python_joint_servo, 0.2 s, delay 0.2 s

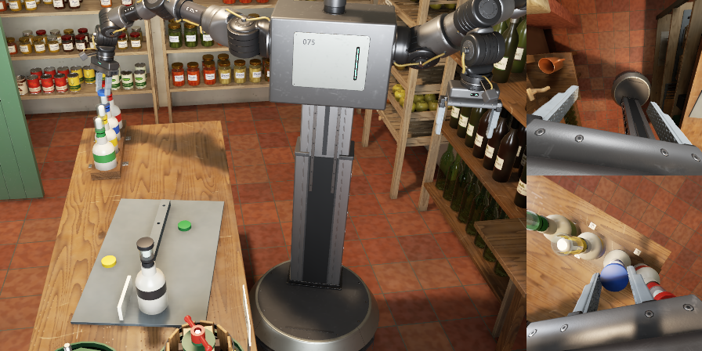R joints 77 127 -130 50 -35 44 64, -163 -849 243, 21 -13 -97, -52 -86 0, 41. L joints -31 137 47 120 -72 36 156, 430 343 504, 0 0 -100, 0 -100 0, 110. Torso joints 888. Base. Camera 1719 37 1187, -82 -12 -55, -15 99 1
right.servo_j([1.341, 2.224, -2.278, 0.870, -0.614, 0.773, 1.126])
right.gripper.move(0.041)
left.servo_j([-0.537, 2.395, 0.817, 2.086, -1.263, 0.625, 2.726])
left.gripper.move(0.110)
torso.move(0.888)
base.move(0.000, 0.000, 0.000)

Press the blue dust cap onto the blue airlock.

right.servo_j([1.348, 2.222, -2.283, 0.867, -0.614, 0.770, 1.126])
right.gripper.move(0.030)
left.servo_j([-0.537, 2.394, 0.816, 2.086, -1.263, 0.625, 2.725])
